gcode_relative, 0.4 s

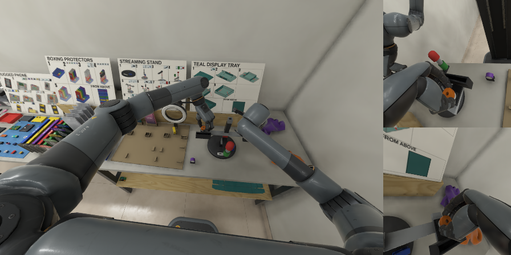R 583 -260 178, 0 0 -100, 73 -69 0, 20, tips 16 28 123, 25 64 124, 6 65 125, -13 42 57. L 576 -11 177, 1 0 -100, 64 77 1, 21, tips 17 -28 123, 25 -64 124, 6 -65 125, -14 -43 56. Head 6 50. Camera 127 7 707, 64 7 -77, 10 -99 0

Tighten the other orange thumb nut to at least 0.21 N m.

T1 G91 G1 X-0.6 Y-0.7 Z-0.3 A0.0 B-0.1 C4.2 S21.6
T1 M100 (thumb) -2.3 -20.2 5.9
T1 M100 (index) 0.9 8.9 2.6
T1 M100 (middle) 0.0 12.5 3.9
T1 M100 (ring) -0.2 0.2 -0.9
T2 G91 G1 X-0.1 Y-0.1 Z0.0 A0.1 B0.0 C4.1 S22.4
T2 M100 (thumb) -0.3 13.3 3.2
T2 M100 (index) 0.0 -7.0 1.9
T2 M100 (middle) 0.0 -9.0 3.0
